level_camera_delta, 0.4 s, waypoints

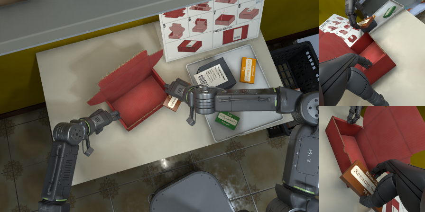R 66 929 240, 11 98 17, -88 2 48, 50, tips 13 9 104, 20 72 105, 5 72 105, -9 36 47, -19 35 43. L -194 967 133, 0 100 1, -78 1 -63, 81, tips 13 10 103, 19 -89 104, 5 -90 105, -9 -34 55, -18 -33 50. Base. Camera 1052, 0 98 21, 100 0 0

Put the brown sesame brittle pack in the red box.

R390510500501535501486t502522496i499487499m500490498r501499500l501499500 L500502500499500500500t500500500i501501500m500501501r500500500l501500500 B500500500
